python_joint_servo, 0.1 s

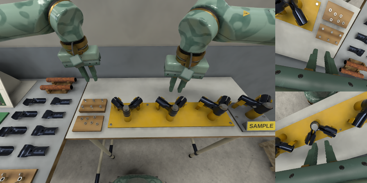R joints 117 38 -95 116 -111 109 -130, 429 -140 162, 0 -1 -100, 14 99 -1, 20. L joints 116 42 -95 108 -115 111 -143, 480 184 168, 3 1 -100, -14 99 1, 20. Torso joints 270. Base. Head 0 50. Camera 172 0 451, 64 0 -77, 0 -100 0
right.servo_j([2.037, 0.669, -1.662, 2.029, -1.939, 1.894, -2.263])
right.gripper.move(0.020)
left.servo_j([2.023, 0.740, -1.665, 1.880, -2.013, 1.941, -2.495])
left.gripper.move(0.020)
torso.move(0.270)
base.move(0.000, 0.000, 0.000)
head.move(0.001, 0.872)

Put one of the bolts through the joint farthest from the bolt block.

left.servo_j([2.021, 0.740, -1.664, 1.880, -2.013, 1.940, -2.494])
base.move(-0.003, 0.005, 0.088)
